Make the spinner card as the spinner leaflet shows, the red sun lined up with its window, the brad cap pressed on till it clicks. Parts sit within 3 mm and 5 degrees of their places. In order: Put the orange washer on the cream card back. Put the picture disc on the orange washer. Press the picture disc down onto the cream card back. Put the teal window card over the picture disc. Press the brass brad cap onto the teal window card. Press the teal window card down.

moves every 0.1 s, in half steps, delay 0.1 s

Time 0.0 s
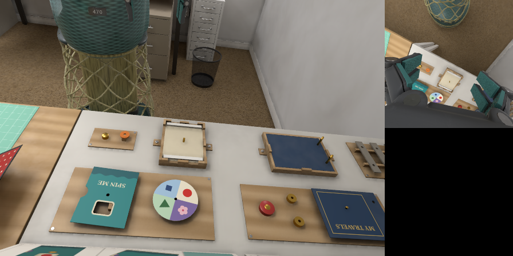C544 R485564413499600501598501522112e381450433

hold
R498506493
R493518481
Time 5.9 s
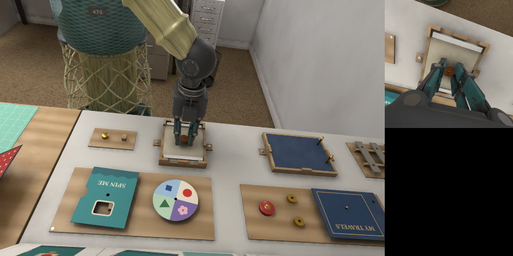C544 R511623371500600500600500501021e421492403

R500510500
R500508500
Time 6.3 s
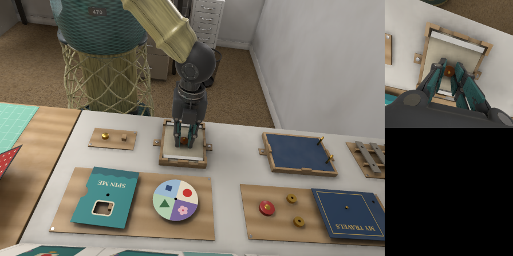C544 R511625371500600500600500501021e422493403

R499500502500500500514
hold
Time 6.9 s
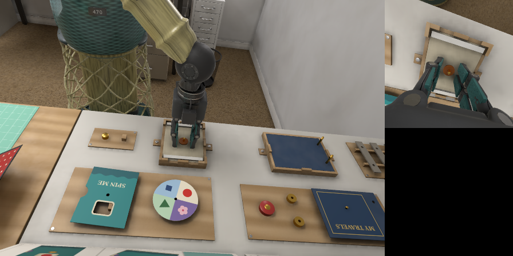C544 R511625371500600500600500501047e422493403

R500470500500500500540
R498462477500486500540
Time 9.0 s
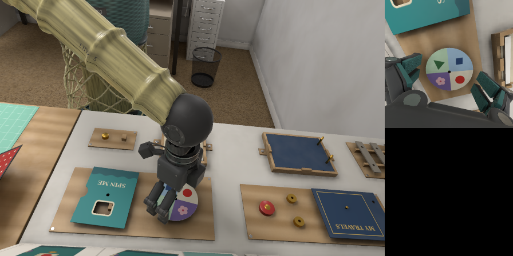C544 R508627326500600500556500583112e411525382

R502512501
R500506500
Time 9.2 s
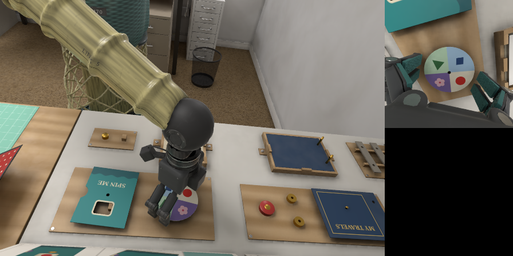C544 R508629326500600500556500583112e412525382

R500502500500498500486
hold
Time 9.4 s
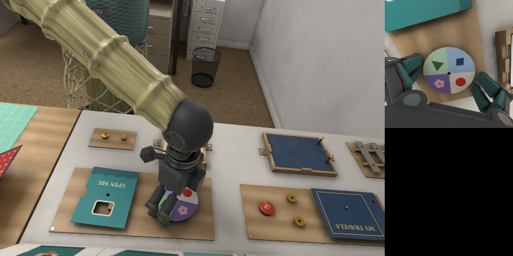C544 R508629325500600500556500583112e412526382

R499500502500500500500
hold
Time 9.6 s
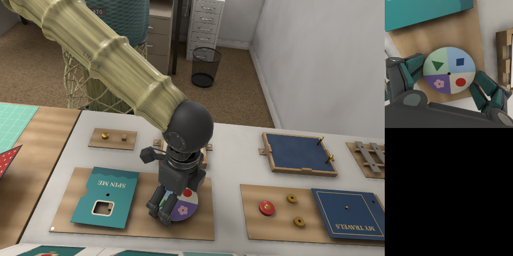C544 R508629326500600500555500583102e412526382

R500496500
R500480500
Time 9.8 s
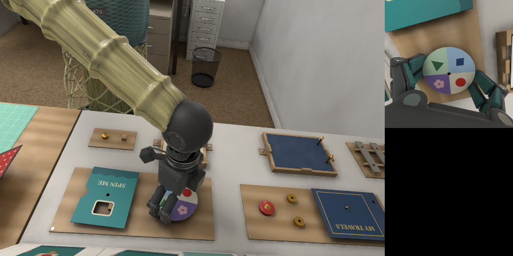C544 R508629326500600500555500583102e412525382

R502464504500506500500
R503462521500528500500
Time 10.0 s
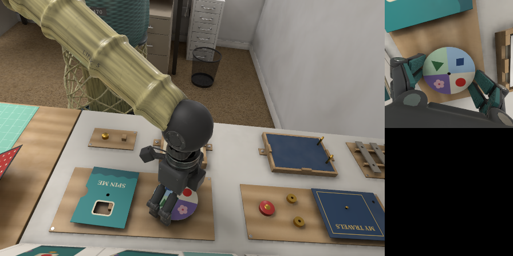C544 R508627326500600500556500583102e411523383

R503472539500550500500e498456514
R504484548500564500500
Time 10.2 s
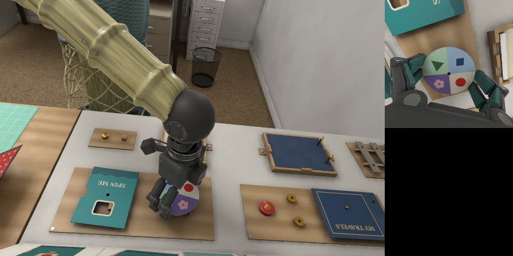C544 R508622330500600499571501571102e411518385

R504490551501568498500
R505492552501568498500
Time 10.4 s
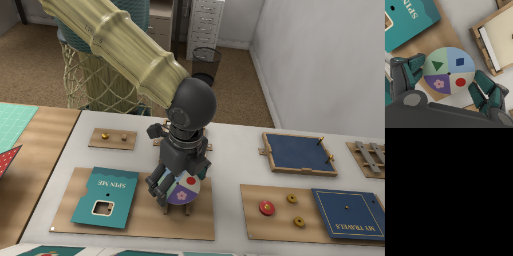C544 R509622334500600499583500556102e412512387

R507494553501570498500e515454529
R505496552503570500500e516458530
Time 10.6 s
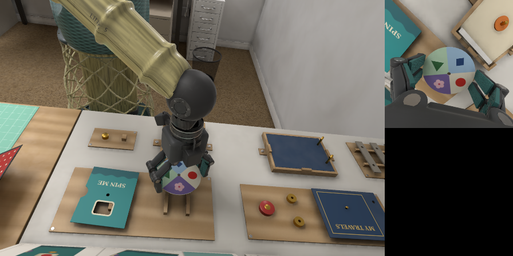C544 R509621339500600499594500533102e414507390

R503498552503568500500e521456534
R504498551500570500500e526454538
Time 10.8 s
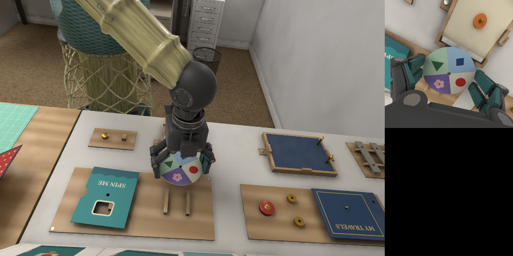C544 R509621345500600500600500507102e416502394

R505498552500570500500
R505498552501568498500
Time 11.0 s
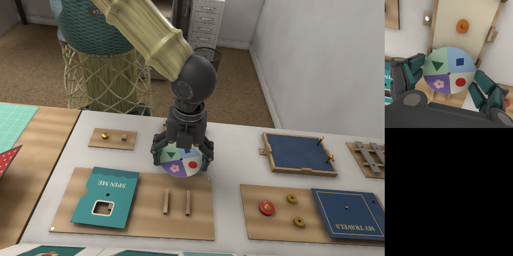C544 R510621350500600499598500481102e419497399

R504500551501568498500
R504502554502570501500e536464547
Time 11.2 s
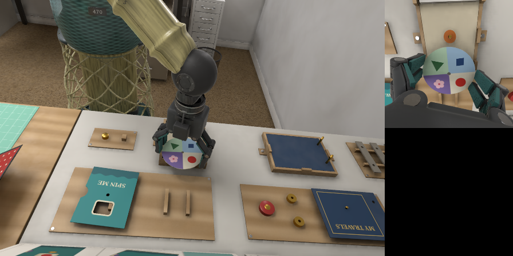C544 R510621356501600500590499456102e423493404

R505504552502570501500e533470544
R504506548500566500500e519478530
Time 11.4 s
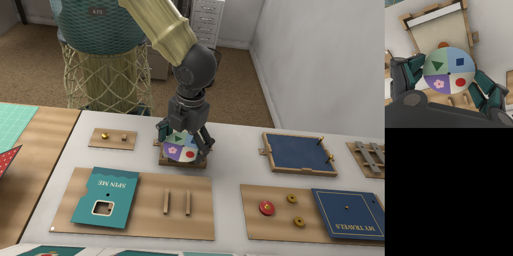C544 R510621362500600500575500434102e427489409

R503510545501562498500e508486515
R501512535501548498500e502496504
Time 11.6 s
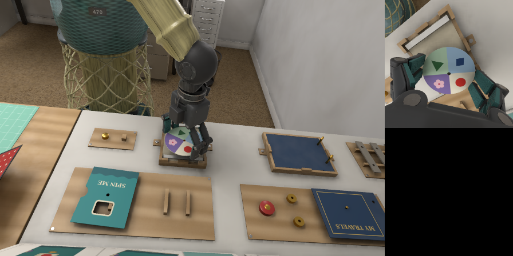C544 R511622367500600499557500418102e428488411

R502514523500530500500e505500504
R501510511500514500500
